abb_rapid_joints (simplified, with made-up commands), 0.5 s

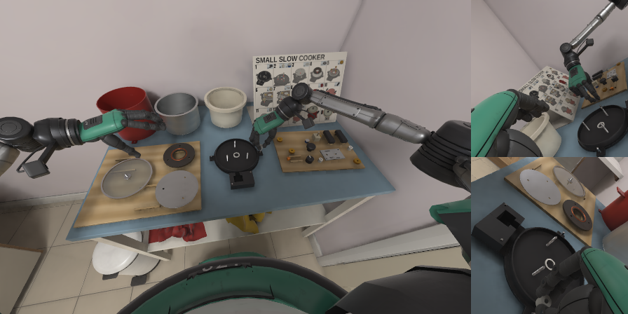R joints 67 52 -74 85 109 -66 -66, 490 -179 67, 0 1 -100, 1 100 1, 6, tips 16 35 124, 24 55 126, 6 57 125, -10 43 56, -22 42 51. L joints 14 59 -10 110 122 -55 -63, 445 178 192, 20 -55 -81, -27 76 -59, 96, tips 15 12 123, 21 -106 124, 4 -106 125, -13 -107 122, -28 -104 102. Torso joints 313. Base. Head -9 48. Camera 102 -12 512, 61 -10 -79, -16 -99 1
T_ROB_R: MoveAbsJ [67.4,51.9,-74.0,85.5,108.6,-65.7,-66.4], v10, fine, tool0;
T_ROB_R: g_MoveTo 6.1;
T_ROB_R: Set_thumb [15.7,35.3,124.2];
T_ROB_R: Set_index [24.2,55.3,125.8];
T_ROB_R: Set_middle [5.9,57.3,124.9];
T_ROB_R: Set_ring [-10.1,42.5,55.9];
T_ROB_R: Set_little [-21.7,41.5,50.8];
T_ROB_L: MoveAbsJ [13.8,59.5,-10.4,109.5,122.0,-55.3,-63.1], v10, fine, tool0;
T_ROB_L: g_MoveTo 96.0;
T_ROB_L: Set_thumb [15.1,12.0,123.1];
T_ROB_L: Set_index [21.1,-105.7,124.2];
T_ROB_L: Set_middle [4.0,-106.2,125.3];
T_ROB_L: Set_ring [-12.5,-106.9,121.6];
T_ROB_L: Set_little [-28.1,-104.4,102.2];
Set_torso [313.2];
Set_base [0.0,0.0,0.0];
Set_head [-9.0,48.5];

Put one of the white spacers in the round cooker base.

T_ROB_R: MoveAbsJ [71.1,37.4,-75.0,77.4,100.7,-61.6,-51.4], v300, fine, tool0;
T_ROB_R: g_MoveTo 0.0;
T_ROB_R: Set_thumb [17.6,49.0,119.3];
T_ROB_R: Set_index [21.7,46.8,122.1];
T_ROB_R: Set_middle [5.5,52.3,123.0];
T_ROB_R: Set_ring [-10.2,42.8,55.6];
T_ROB_R: Set_little [-21.3,41.5,50.8];
T_ROB_L: MoveAbsJ [13.8,59.5,-10.3,109.6,122.1,-55.3,-63.1], v10, fine, tool0;
